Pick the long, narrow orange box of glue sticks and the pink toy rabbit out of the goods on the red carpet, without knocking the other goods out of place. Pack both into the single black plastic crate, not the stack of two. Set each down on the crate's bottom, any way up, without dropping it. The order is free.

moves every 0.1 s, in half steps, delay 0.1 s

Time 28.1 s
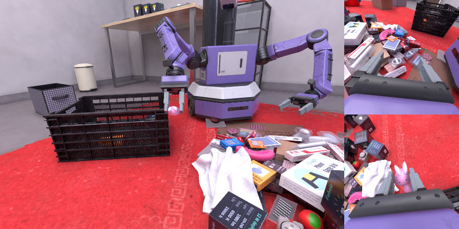C520 R492544393490578438402501517041e488464503 L640570453412536468468507595094e709487521

R370478558501538501500e483478546
R372478562501538501500e484480545
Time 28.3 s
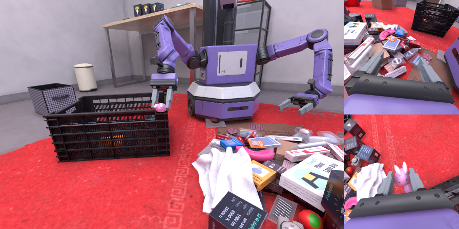C520 R480543397483578439404501528041e486462507 L640570453412536468468507595094e709487521

R373478566501538501500e488480543
R375480570501540501500
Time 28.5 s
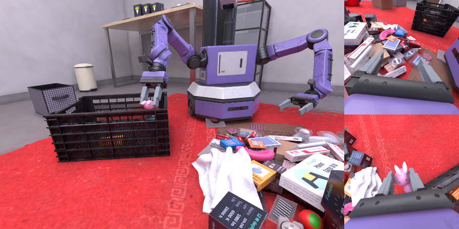C520 R466540404475578443409501541041e485461511 L640570453412536468468507595094e709487521

R378482576501540501500
R382482580501540501500e503476535
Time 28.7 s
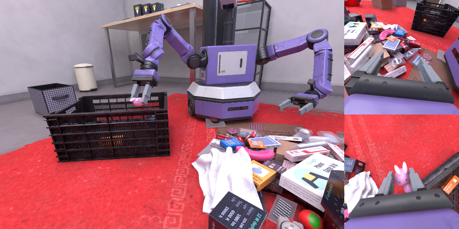C520 R458539409470578445413501550041e484459515 L640570453412536468468507595094e709487521

R385484585501540501500e523466526
R389484591501540501500e540460512
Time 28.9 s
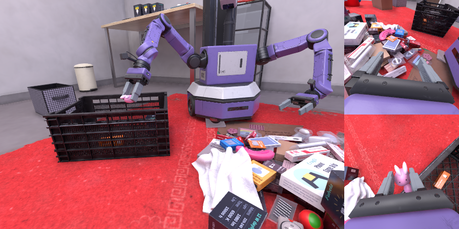C520 R448538416464578450420501559041e485457518 L640570453412536468468507595094e709487521

R393484598501540501500e548460506
R399486603501540501500e550464502
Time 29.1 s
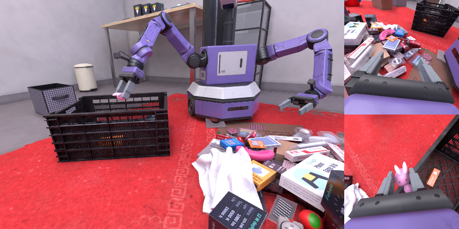C520 R438537425458578454427501569041e489453519 L640570453412536468468507595094e709487521

R404486607501540501500e548468498
R408488611500540503500e537476498
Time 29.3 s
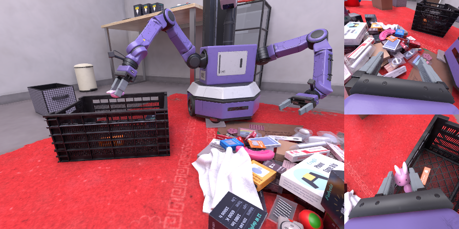C520 R430536434453579460436501577041e493450519 L640570453412536468468507595094e709487522

R410488612500538503500e523484504
R411490614500538503500
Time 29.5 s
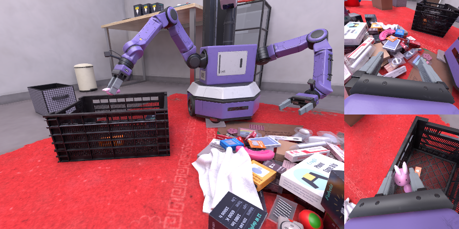C520 R422535444448578466446501584041e495449520 L640570453412536468468507595094e709487521

R414496614501538501500
R415502612501538501500
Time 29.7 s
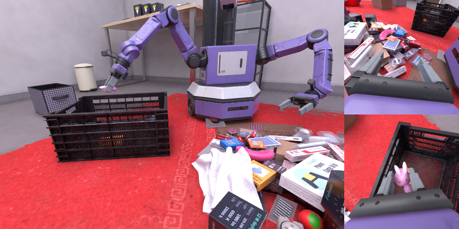C520 R414535454444578472456501590041e495448521 L640570453412536468468507595094e709487521

R416518608501538501500
R420540603500536503500
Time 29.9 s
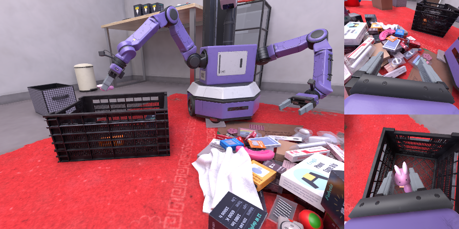C520 R407535464441578479466500594041e493449522 L640570453412536468468507595094e709487521

R431570589500530503500
R446594569500524503500
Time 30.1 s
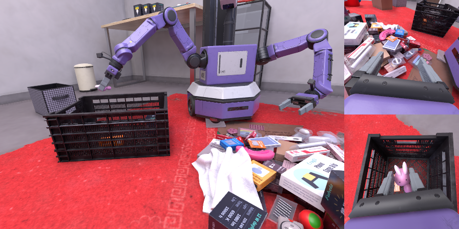C520 R400539473439578485477500597041e491451520 L640570453412536468468507595094e709487521

R463616544
R476628527500508503500
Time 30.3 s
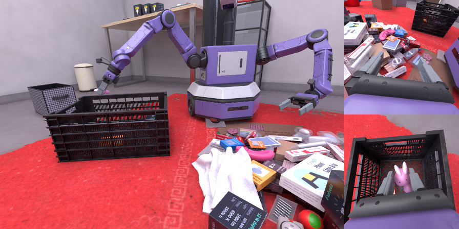C520 R394551480438577490485500599041e487456515 L640570453412536468468507595094e709487522

R488634511500504503500
R494636503
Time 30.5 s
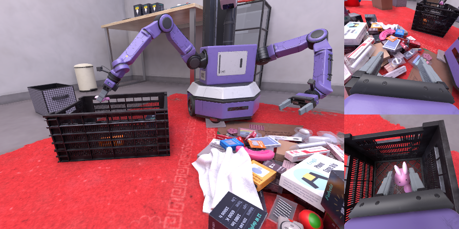C520 R393559481437577491486500599041e486463507 L640570453412536468468507595094e709487522

R497636500
R499636499
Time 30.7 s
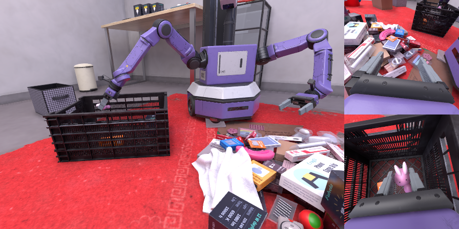C520 R392574481436577492487499599041e485472499 L640570453412536468468507595094e709487522

R499628499
R499616499499498501500
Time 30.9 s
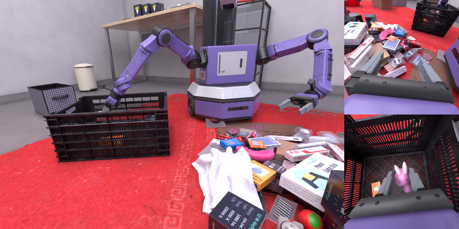C520 R392586481436577492487499599041e484482493 L640570453412536468468507595094e709487521

R499598499
R500582500
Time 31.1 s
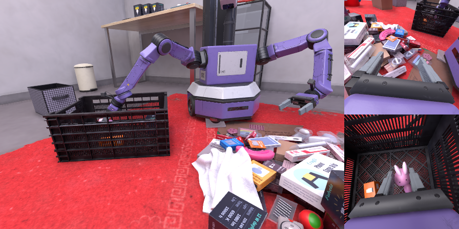C520 R392593481436576492486500599041e484492489 L640570453412536468468507595094e709487521

R501560499
R501544499
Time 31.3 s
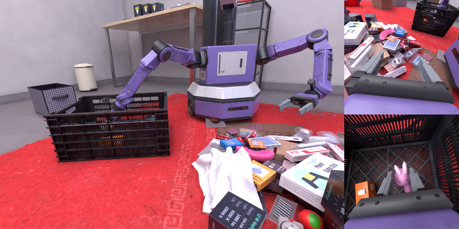C520 R392600481436576491486500599041e484498488 L640570453412536468468507595094e709487521

R500524500
hold
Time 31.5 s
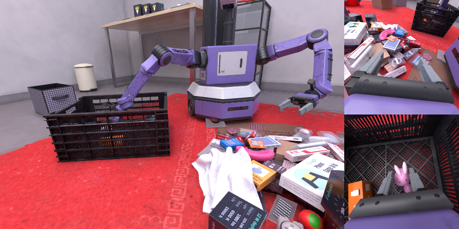C520 R392604481436576491486500599041e484501487 L640570453412536468468507595094e709487521

R500502500
hold
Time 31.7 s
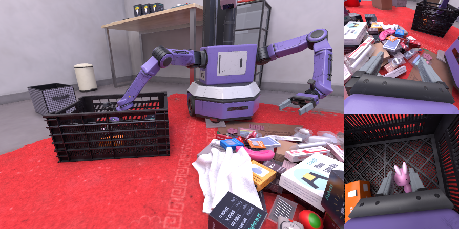C520 R392604481436576491486500599041e484501487 L640570453412536468468507595094e709487521

hold
R500502500
R500506500
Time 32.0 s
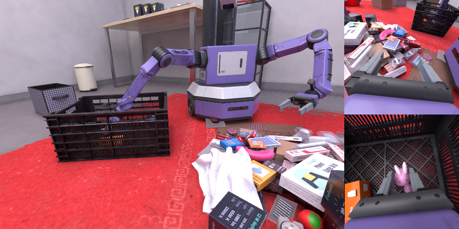C520 R392604481436576491486500599041e484501487 L640570453412536468468507595094e709487521

R500510500
R500512500
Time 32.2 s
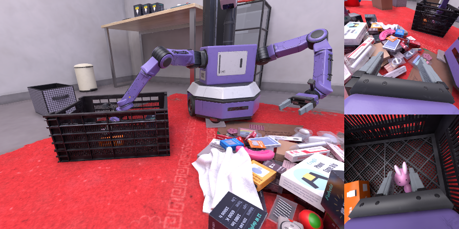C520 R392605481436576491486500599041e484502487 L640570453412536468468507595094e709487522

R500512500
R500512500e508522491
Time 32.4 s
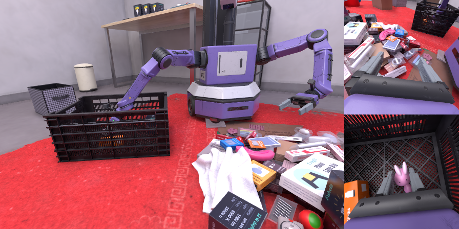C520 R392606481436576491486500599041e484503487 L640570453412536468468507595094e709487522

R500512500e512522489
R500500500e501502499
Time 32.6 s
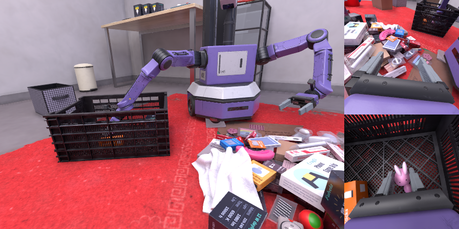C520 R391607481436576491486500599041e485505486 L640570453412536468468507595094e709487521

Re495490506
hold
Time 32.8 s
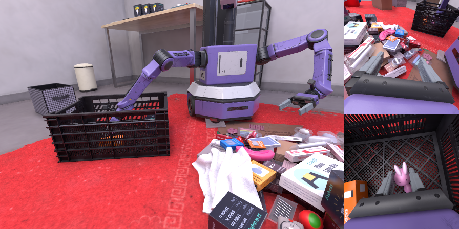C520 R392607481436576491486500599041e485504487 L640570453412536468468507595094e709487521

hold
hold
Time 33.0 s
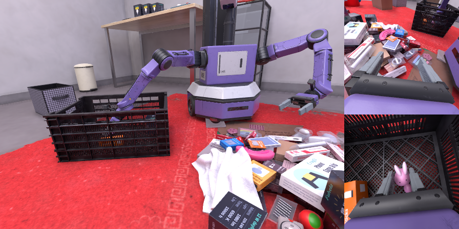C520 R392607481436576491486500599041e484504487 L640570453412536468468507595094e709487521

hold
R500500500500500500525
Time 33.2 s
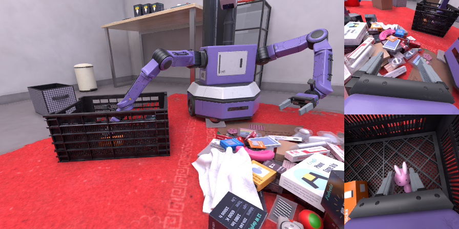C520 R392607481436576491486500599041e484504487 L640570453412536468468507595094e709487521

hold
R501500499
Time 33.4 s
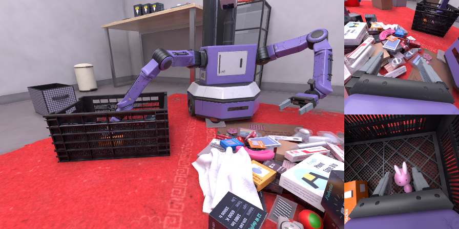C520 R392607481436576491486500599066e484504487 L640570453412536468468507595094e709487521

hold
hold
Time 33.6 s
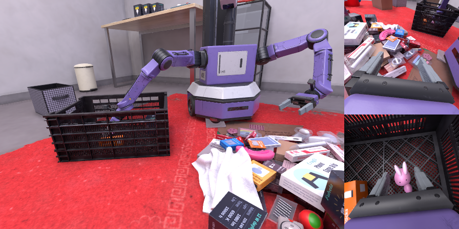C520 R392607481436576491486500599066e484504487 L640570453412536468468507595094e709487521

R501488501
R501470501
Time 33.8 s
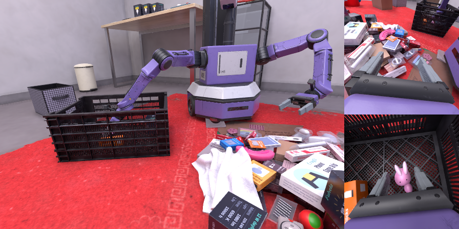C520 R392607481436576491486500599066e484503487 L640570453412536468468507595094e709487521

R503444500
R504424498
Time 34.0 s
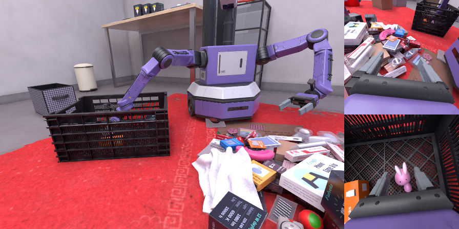C520 R392603481436576491486500599066e485499487 L640570453412536468468507595094e709487521

R506402500
R507386501501502499500
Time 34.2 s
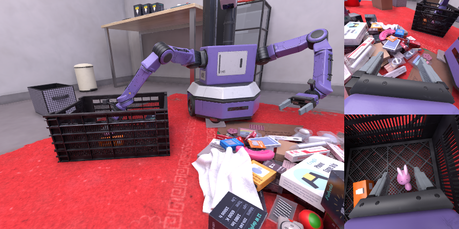C520 R393595481436576491486500599066e486492488 L640570453412536468468507595094e709487521

R507372501
R507368501500500497500
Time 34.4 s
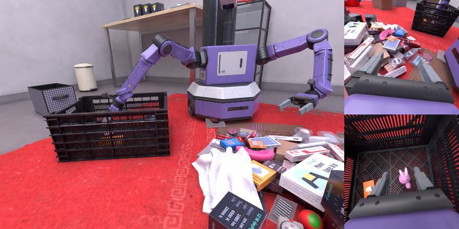C520 R393580481436577491486500599066e486481492 L640570453412536468468507595094e709487521

R507366504500500497500
R507368504
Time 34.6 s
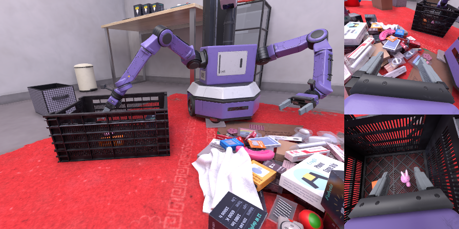C520 R394572481437577491486500599066e486469500 L640570453412536468468507595094e709487521

R507368504
R507368504503500497500e514422601
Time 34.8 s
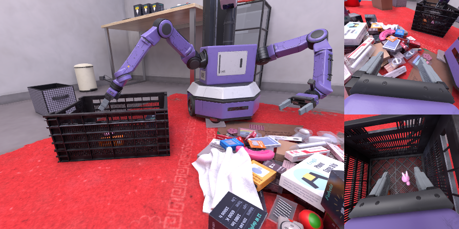C520 R395560481437577491486500599066e486460510 L640570453412536468468507595094e709487521

R507374504e523436582
R507384501e530450559
